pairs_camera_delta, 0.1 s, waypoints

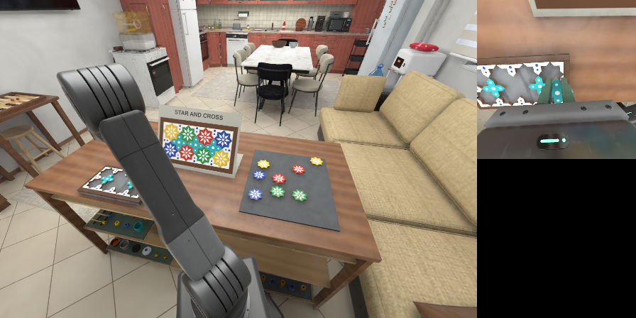R -413 43 792, 0 77 64, 98 11 -14, 18. Base. Camera 633, 0 -77 -64

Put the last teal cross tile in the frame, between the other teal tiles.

position x=-73 y=+11 z=+16 rotation rx=+0.0 ry=+0.9 rz=+0.7 grip=-9 | base forward=+0 left=+0 turn_left=+0.0
